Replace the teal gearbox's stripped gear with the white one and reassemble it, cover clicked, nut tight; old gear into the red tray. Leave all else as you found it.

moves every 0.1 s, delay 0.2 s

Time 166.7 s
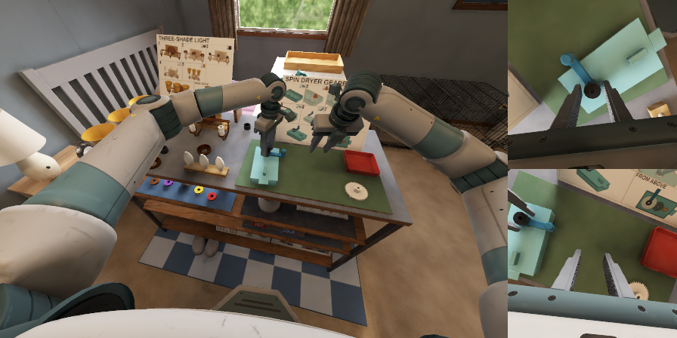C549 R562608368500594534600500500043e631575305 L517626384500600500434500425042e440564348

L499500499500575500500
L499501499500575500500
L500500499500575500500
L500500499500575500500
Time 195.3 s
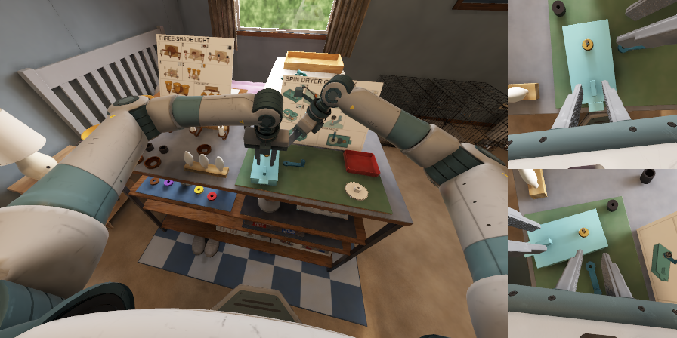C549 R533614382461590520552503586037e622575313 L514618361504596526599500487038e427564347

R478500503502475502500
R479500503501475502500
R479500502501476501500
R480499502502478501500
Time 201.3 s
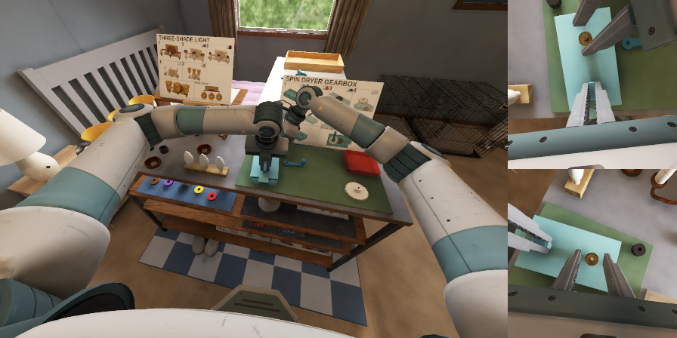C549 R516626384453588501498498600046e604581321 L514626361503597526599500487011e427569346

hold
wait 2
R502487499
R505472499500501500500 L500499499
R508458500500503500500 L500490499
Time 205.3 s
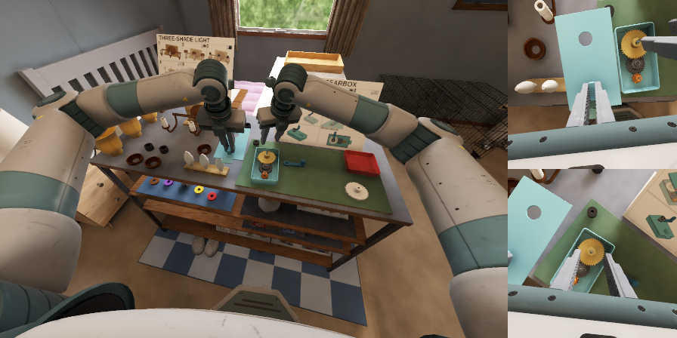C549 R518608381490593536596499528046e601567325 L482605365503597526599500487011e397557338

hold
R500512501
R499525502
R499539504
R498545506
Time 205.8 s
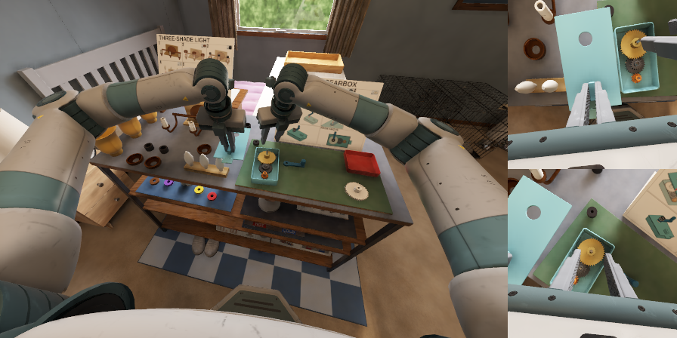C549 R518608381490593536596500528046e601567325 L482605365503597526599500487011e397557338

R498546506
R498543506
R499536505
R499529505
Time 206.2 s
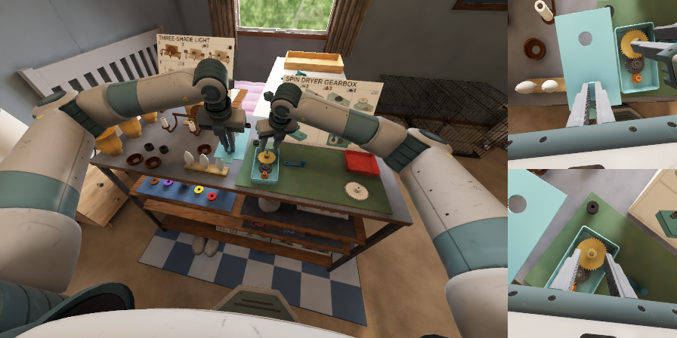C549 R518621383490593535596500528046e600574324 L482605365503597526599500487011e397557338

R500518503
hold
hold
R500501499500500500460
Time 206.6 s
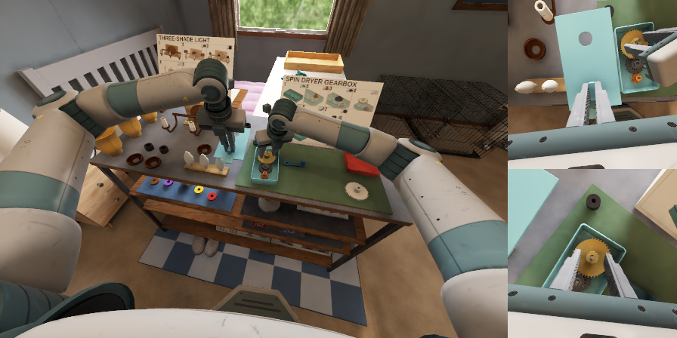C549 R517631385490593535596500528046e599580323 L482605365503597526599500487011e397557338

R500501499500500500460
R500501499500500500466
hold
hold
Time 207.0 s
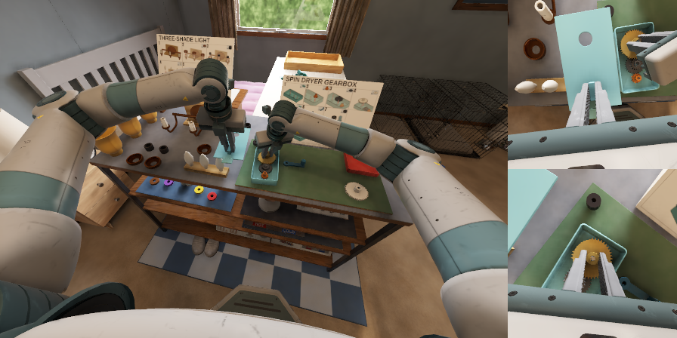C549 R517632385490593536596500528023e599580323 L482605365503597526599500487011e397557338

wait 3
R501490499
R501480499
R501469499
R501465499
R504461498500501500500
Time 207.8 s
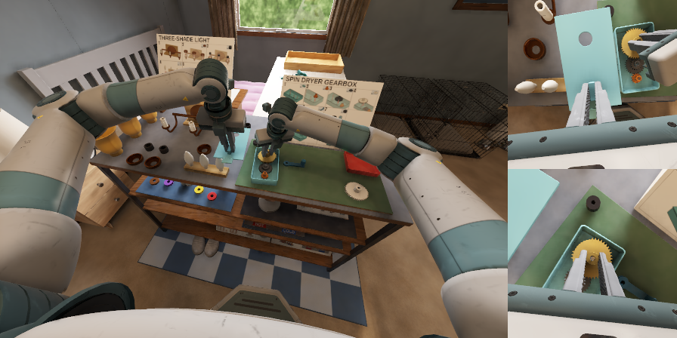C549 R517628385490593536596499528023e599579323 L482605365503597526599500487011e397557338

R512460498500502500500
R531471497500506500500
R551485496500509500500
R566499495500512500500
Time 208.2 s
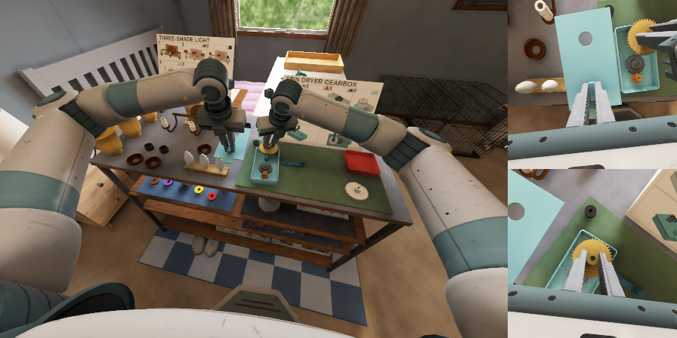C549 R519616385491593536596499526023e600573325 L482605365503597526599500487011e398557338

R573505495500513500500
R575508495500513500500
R575508495500513500500
R574509495500513500500
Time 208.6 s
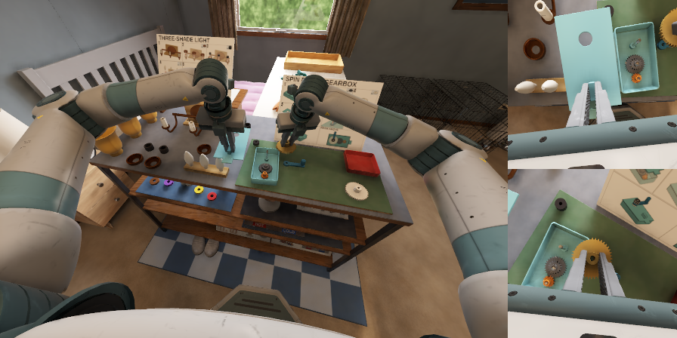C549 R539615384495593537599500514023e612571319 L482605365503597526599500487011e397557338

R574509494500513500500
R574509494500513500500
R574508494500514500500
R574509494499514499500
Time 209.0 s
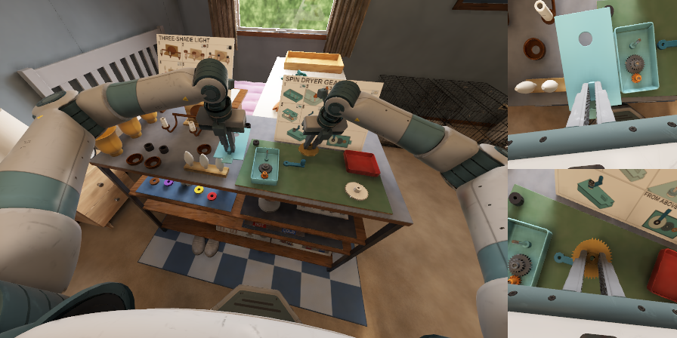C549 R563617382500593537600500500023e628573309 L482605365503597526599500487011e397557338

R574509494499514499500
R574509495500513499500
R574508495500513500500e529495467
R573508494500513500500
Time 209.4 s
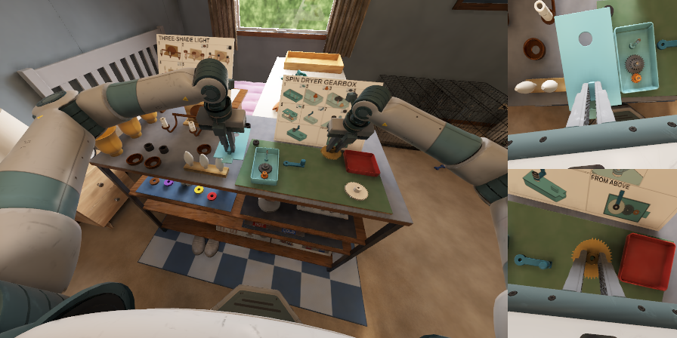C549 R586620381506593536599500485023e639574298 L482605365503597526599500487011e397557338

R571508494500513500500
R561507494501511499500
R550506496501509499500
R532503497501506499500 L499501499
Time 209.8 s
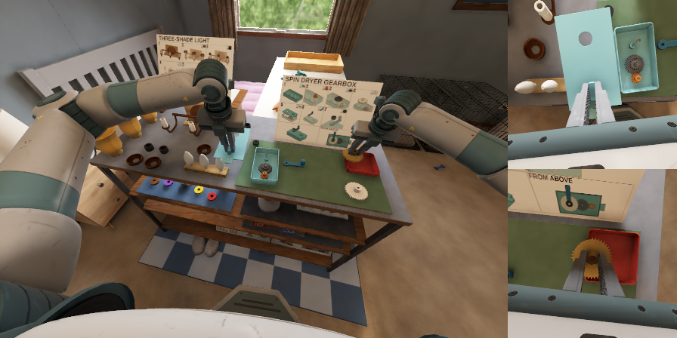C549 R609623379510593535596500471023e648573287 L482605365503597526599500487011e397557338

hold
hold
hold
hold
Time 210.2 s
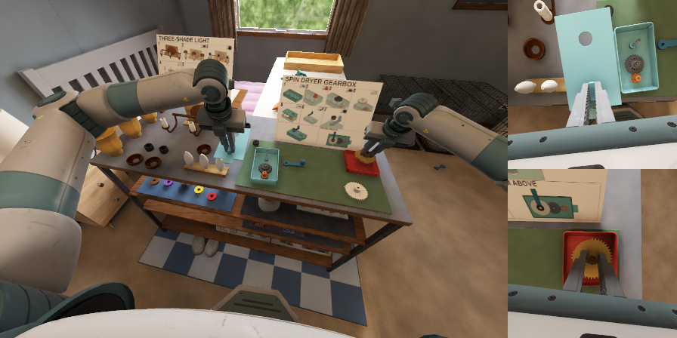C549 R620624379513593535594500465023e652573281 L482605365503597526599500487011e397557338

hold
hold
R498500499
R497500499
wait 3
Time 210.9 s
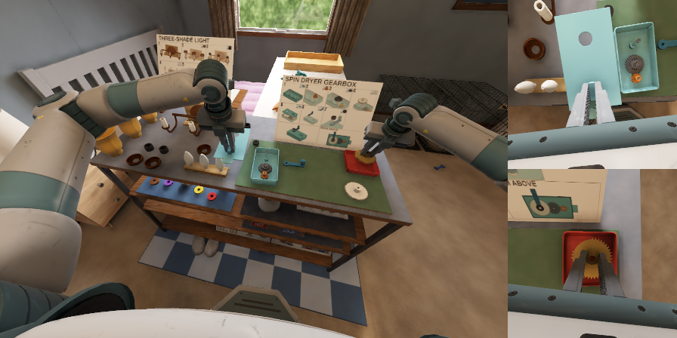C549 R620624379513593535593500464023e652573281 L482605365503597526599500487011e397557338

hold
R499508499
R498516499
R498523499
R498523499
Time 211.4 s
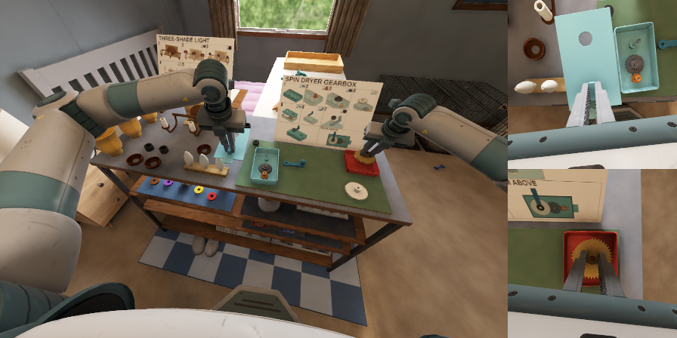C549 R620625379513593535593500464023e652573281 L482605365503597526599500487011e397557338

R499522499
R499519498
R499513499
R499507499500500500523
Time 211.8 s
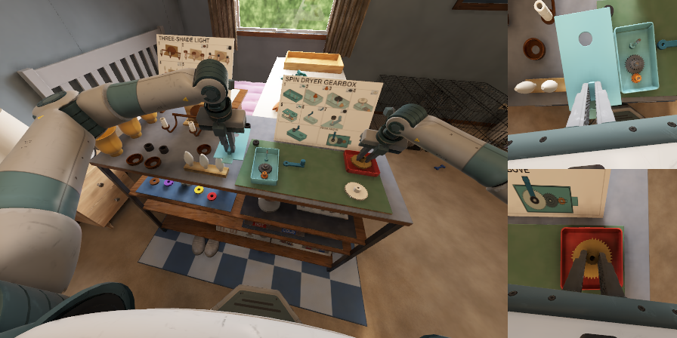C549 R619632379513593535593500464023e652576281 L482605365503597526599500487011e397557338

hold
hold
hold
R500500499
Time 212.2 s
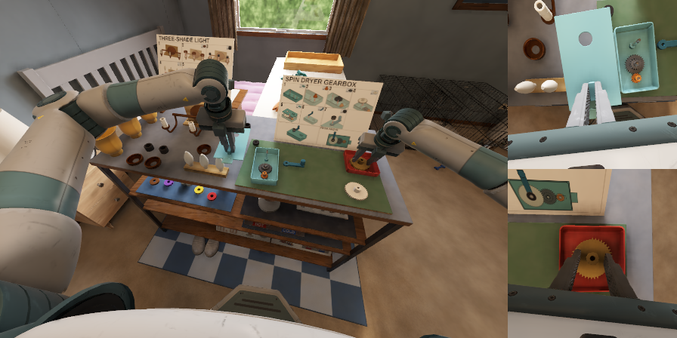C549 R619635379513593535593500464046e651577281 L482605365503597526599500487011e397557338

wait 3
R499487499
R499475498
R495460491
R491457481499499501500
R483467466498499501500
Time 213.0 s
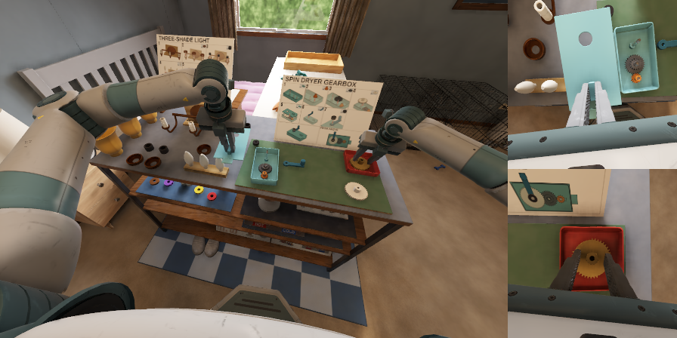C549 R619632379513593535593500464046e652576281 L482605365503597526599500487011e397557338

R477483453497499501500e511489485
R473497443497499501500
R471504440497498501500
R471507438496498501500
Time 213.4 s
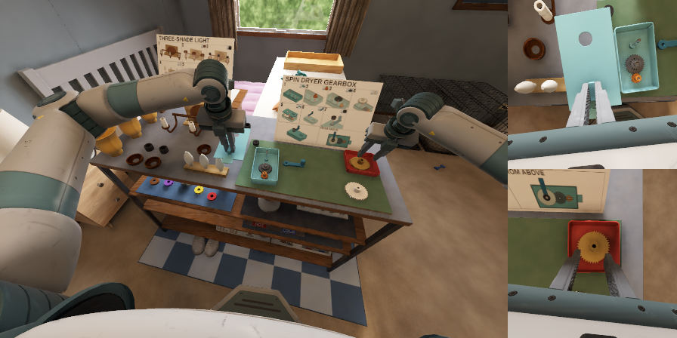C549 R615621370512593534594500465046e654572278 L482605365503597526599500487011e397557338

R471507440496498501500
R474507447496499501500
R479506458497499501500
R487504473
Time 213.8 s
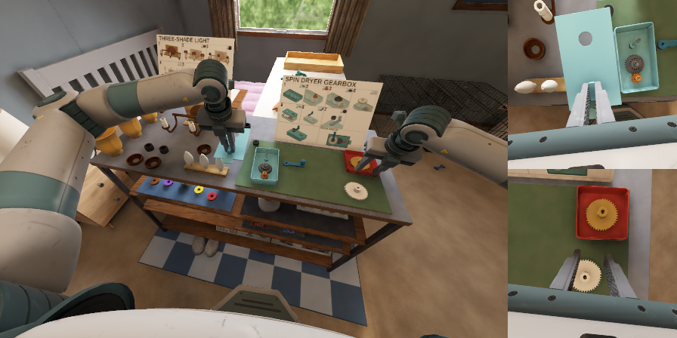C548 R606622352511594531594500467046e658571271 L482605365503597526599500487011e397557338

hold
R497502494
hold
hold
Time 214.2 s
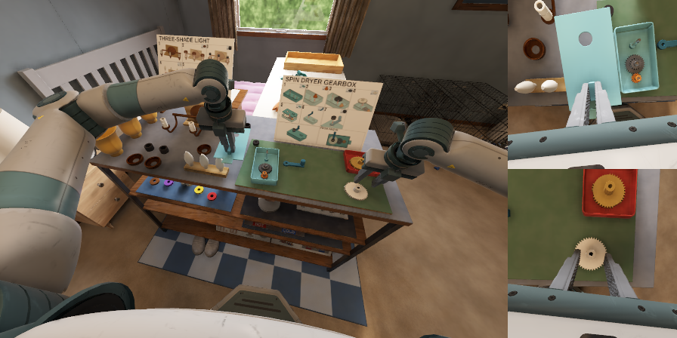C548 R601623341510595529595500468046e659572268 L482605365503597526599500487011e397557338

hold
R499510500
R499519502
R499527503
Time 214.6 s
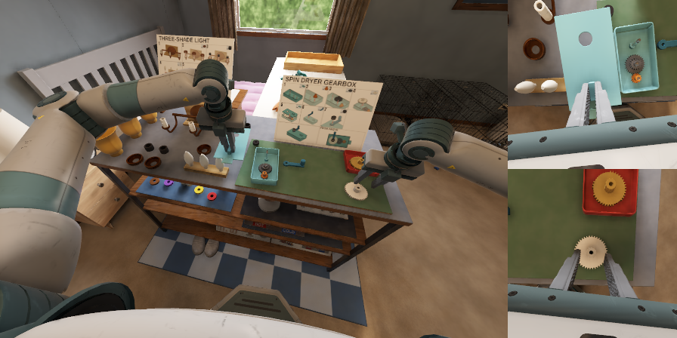C548 R601623341510595529595500468046e659572268 L482605365503597526599500487011e397557338

R500528504e498508501
R500526504
R500522504
R500514502
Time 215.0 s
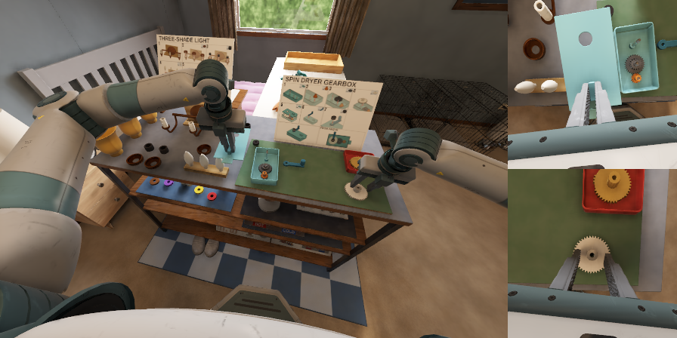C548 R601631342510595529595500468046e659575268 L482605365503597526599500487011e397557338

R500508501
hold
R499501499500500500460
R499500499500500500460
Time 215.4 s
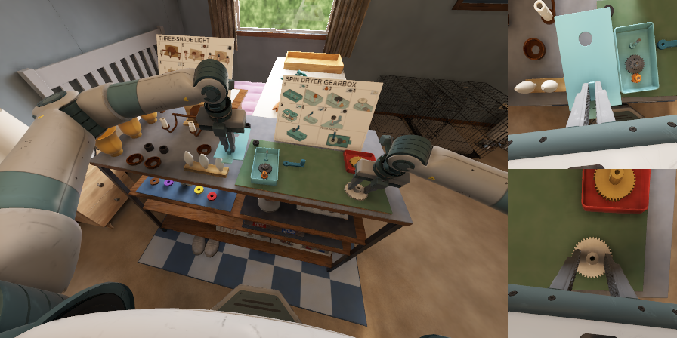C548 R601636343510595529595500468046e658576268 L482605365503597526599500487011e397557338

R499500499500500500472
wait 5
R494488502
R488475505
R478460510500499500500
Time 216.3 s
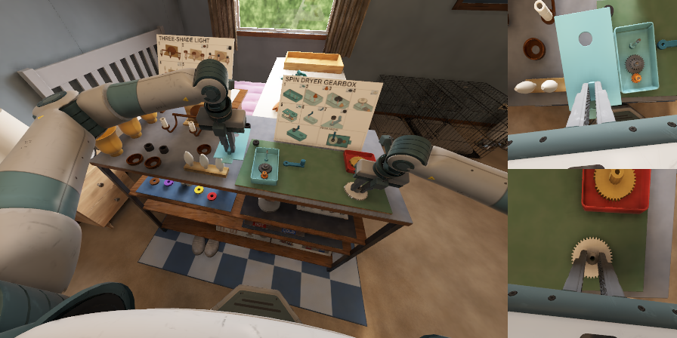C548 R601636343510595529595500468023e658577268 L482605365503597526599500487011e397557338

R470453514500498500500
R458456520500495500500
R449466524500492500500
R442480528500488500500e462494556
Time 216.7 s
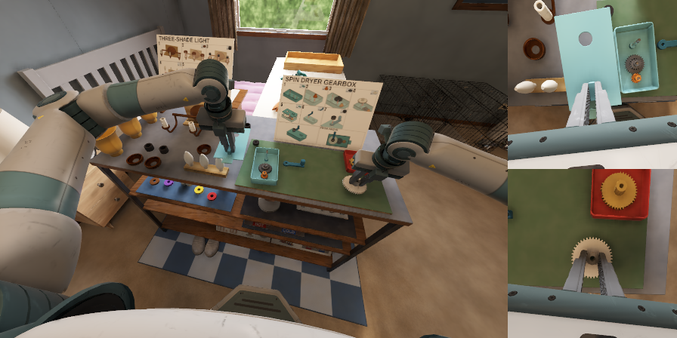C548 R596626346509595529595500469023e656574275 L482605365503597526599501487011e397557338

R438490530500486500500e461496553
R436497530500485500500e457500551
R435500530501485500500e455502548
R435501530501485500500
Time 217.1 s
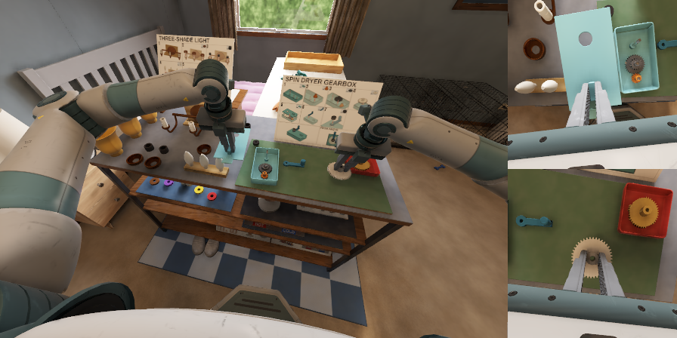C549 R579617354506595529598500479023e645572291 L482605365503597526599500487011e397557338

R435501530501485501500
R435501530501485501500
R435501531501484501500
R435501531501484500500
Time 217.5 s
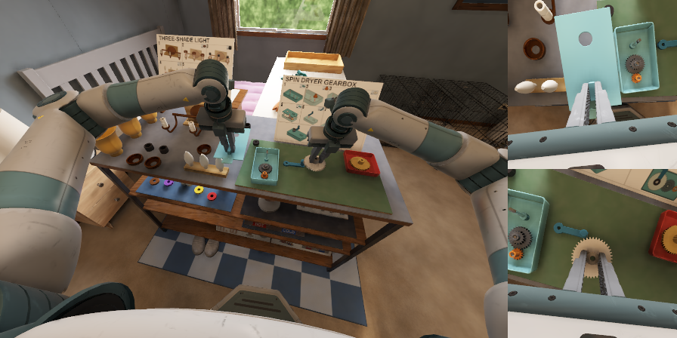C549 R559617364502596530600500496023e631573306 L482605365503597526599500487011e397557338

R436501530501484500500
R436501530501485500500
R438501528501486501500
R447501525501488501500
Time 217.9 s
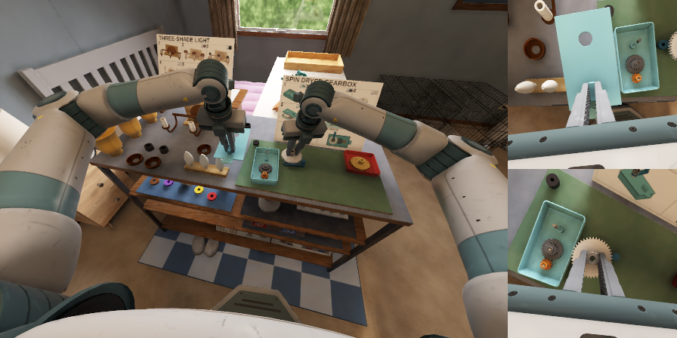C549 R538618375496596529599500513023e615573318 L482605365503597526599500487011e397557338

R457501520501490501500
R474500512
R487500505501496500500
hold
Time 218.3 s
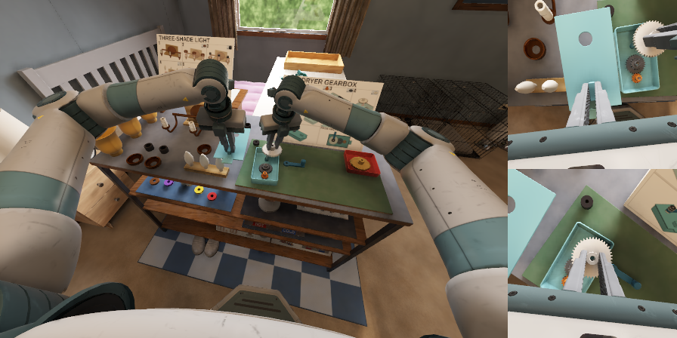C549 R520618383492596528596500527023e599572325 L482605365503597526599500487011e398557338

hold
hold
hold
hold
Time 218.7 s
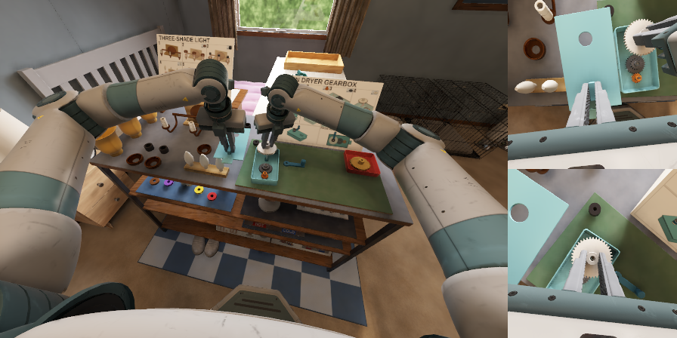C549 R517618385491595529595500530023e596571326 L482605365503597526599500487011e397557338

hold
R502501499
R503501499
hold
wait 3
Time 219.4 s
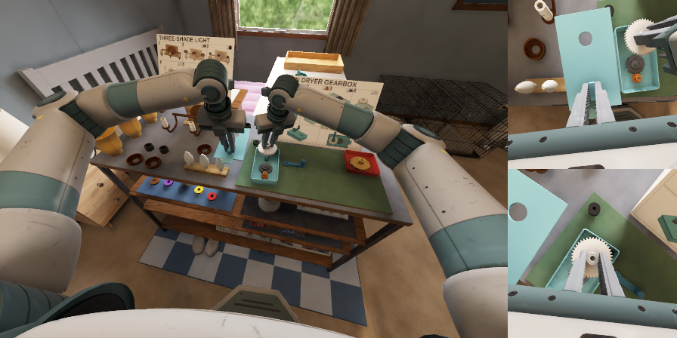C549 R517618385491595529595500530023e597572326 L482605365503597526599500487011e397557338

R500502498500501500500
R501504498
R501506498500502500500
R501507499
R500509499
R500509499
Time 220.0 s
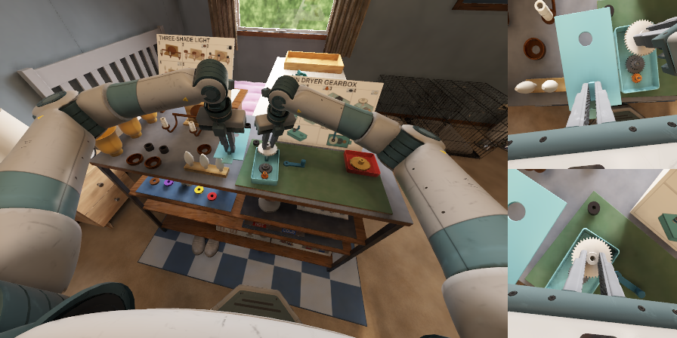C549 R517619385491595529596500529023e597572326 L482605365503597526599500487011e397557338

R500507499
hold
hold
hold
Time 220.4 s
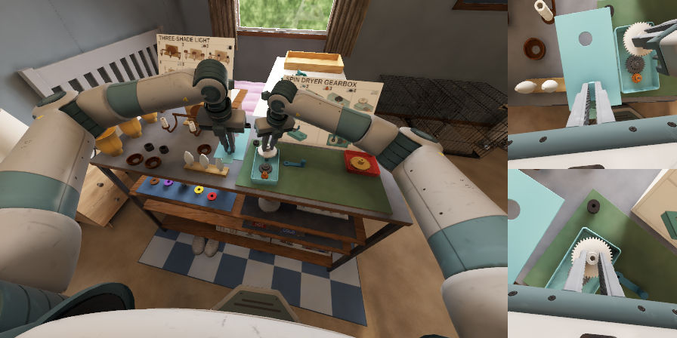C549 R517622385492595529596500529023e597574326 L482605365503597526599500487011e397557338

R501508499
R501516499
R501523499
R501525498
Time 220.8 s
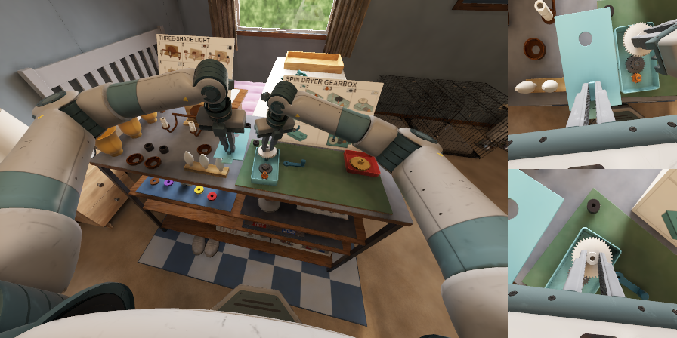C549 R517623385492595529596500529023e597574326 L482605365503597526599500487011e397557338

R501522499
R501517499
R500511499
hold
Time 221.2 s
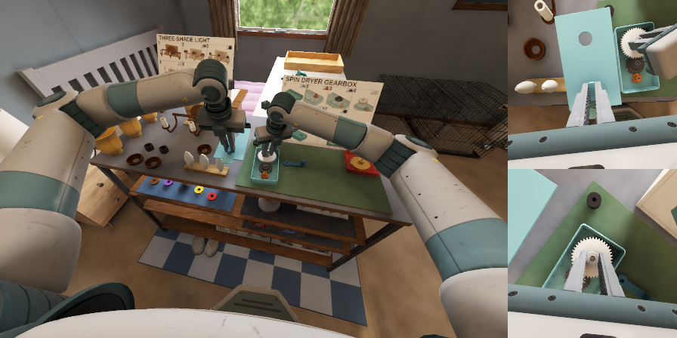C549 R517630385492595529596500529023e597578325 L482605365503597526599500487011e397557338

hold
R501502498500500500524
hold
hold
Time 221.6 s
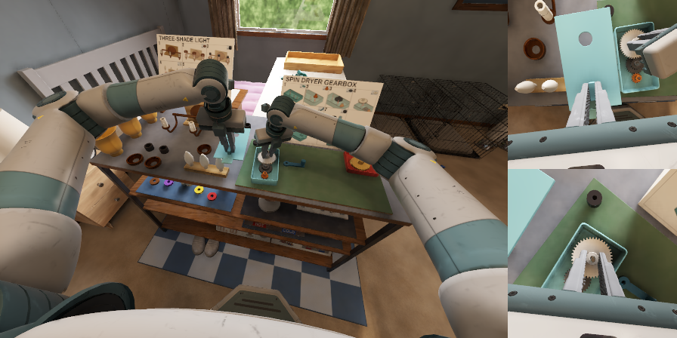C549 R517632385491595529596500529023e597580324 L482605365503597526599500487011e397557338

R500500499
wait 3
R501485499
R503470499501501501496
R511454496501503501500
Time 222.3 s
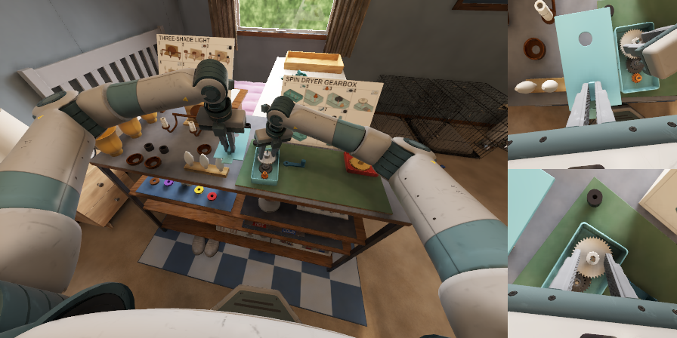C549 R517632385491595529596500529047e597580324 L482605365503597526599500487011e397557338

R522451492501505501500 L503500498
R540463486501507500500 L513504497
R555480482501509500500 L527508495e525501511
R567495479501511500500 L544515493e539505516
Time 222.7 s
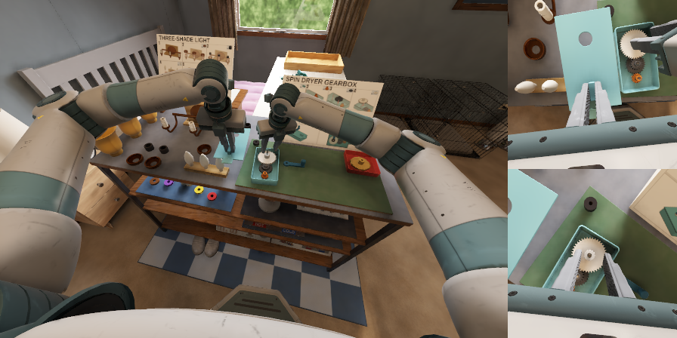C549 R520621384492595530597500526043e600574325 L482605365503597526599500487011e398557338

R572502477500511500500 L556519492501500500500e552506519
R573505477500512500500 L562523491503500501500
R570509477500512500500 L561524491504500502500
R559511480501511500500 L553521493505500502500
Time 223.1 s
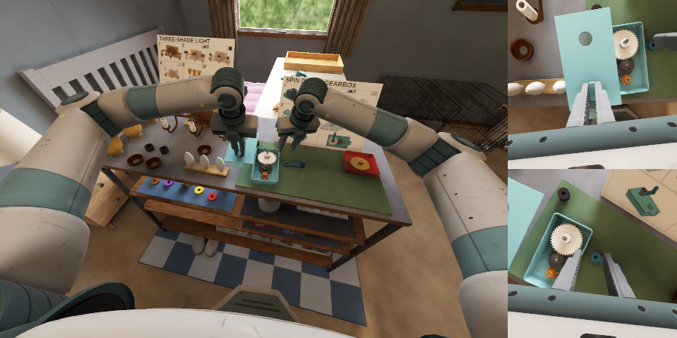C549 R539617378495595532599500516043e615573317 L493610364503597525599500487011e408559342

R546513484501509500500 L542518494504500502500
R528511489 L526512496
R514507494
L503503498501500500500
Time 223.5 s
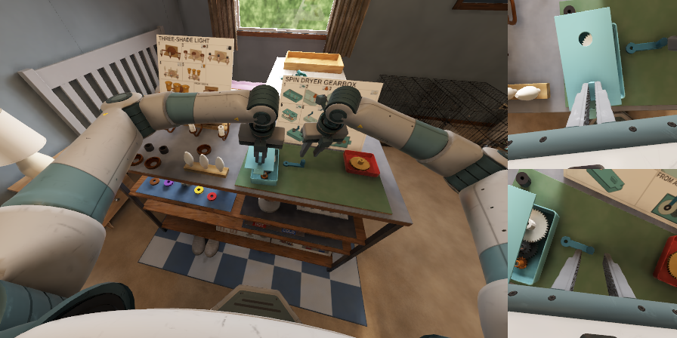C549 R558619372498594534600501503043e630575306 L510616362500596529599504487011e426562347

L500501499
hold
hold
hold
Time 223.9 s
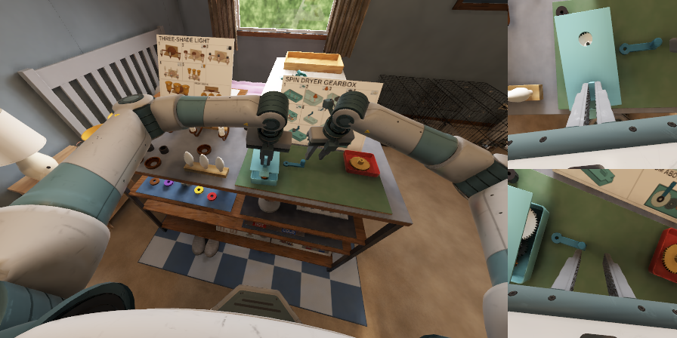C549 R562621371499594534600501501043e633575304 L514618361500595531599504487011e430563348

L499500499
R497500499 L498500499
hold
L498500500
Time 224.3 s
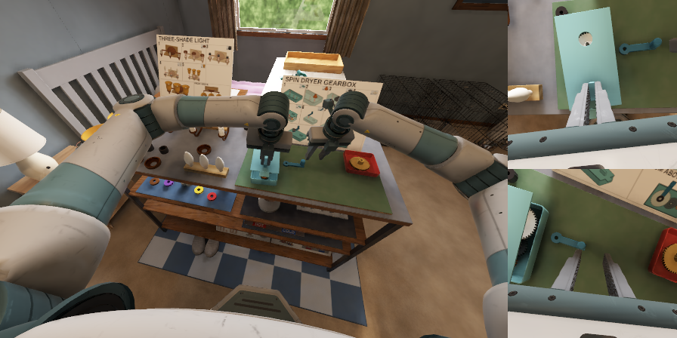C549 R562621371499594533600501501043e633575304 L514618361500595531599504487011e430563348

hold
hold
hold
L499509499
L499517499
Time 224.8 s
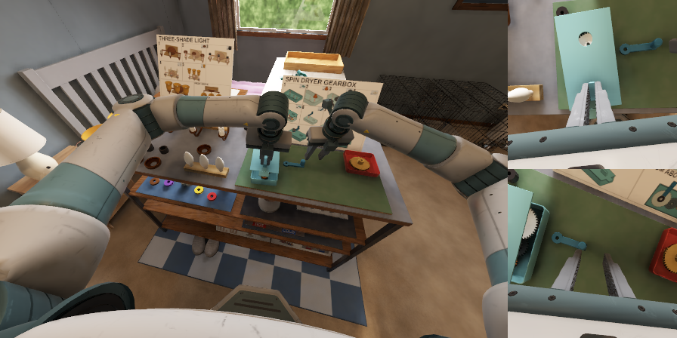C549 R562621371499594533600501501043e633575304 L514618361500595531599504487011e430563348

L499525498
L499525499
L499522499
L499516499
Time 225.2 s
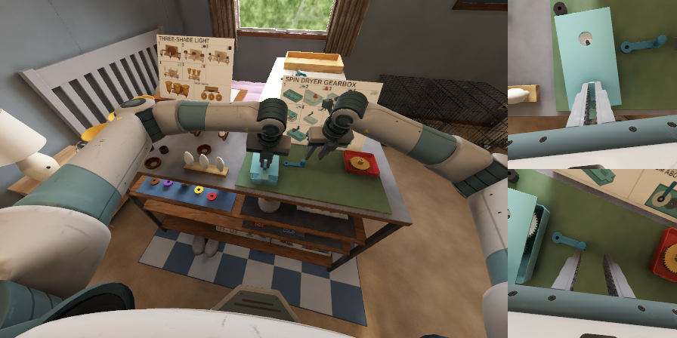C549 R562621371499594533600501501043e633575304 L514623361500595531599504487011e430565347

L501509498
L502505497
L502502496
L502501496
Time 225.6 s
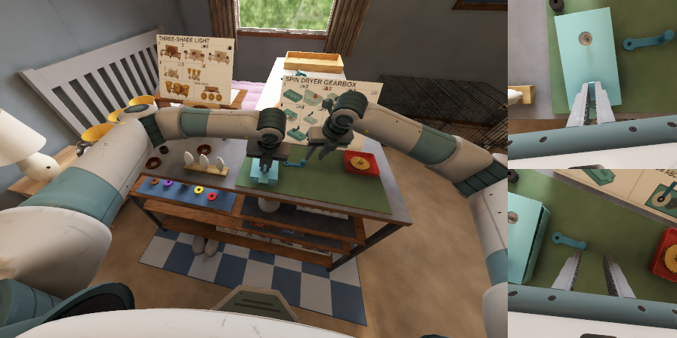C549 R562621371499594533600501501043e633575304 L514628361500595531599504487011e429569347

L501501496499500499500
L501502497497500498500
L500503498496500497500
L500504499496501496500
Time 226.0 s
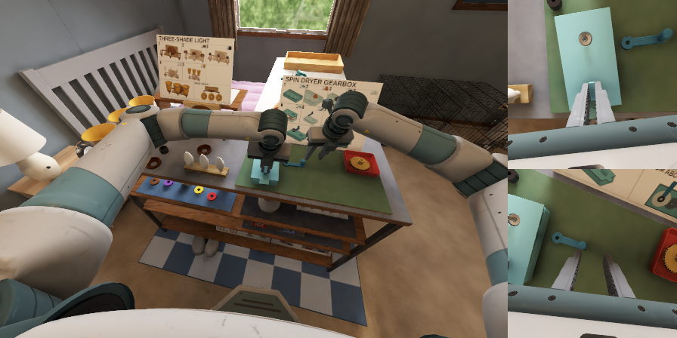C549 R562621371499594533600501501043e633575304 L514628360500595530599504487011e430569347

L500506499496501497500
L500508499
L500511499497500500500
L500514498496500500500
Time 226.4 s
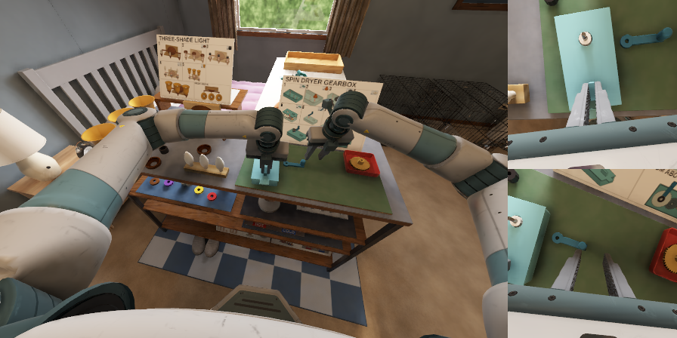C549 R562621371499594533600501501043e633575304 L515629360504597526599500487011e428571346

hold
R500501501
L500513498
hold
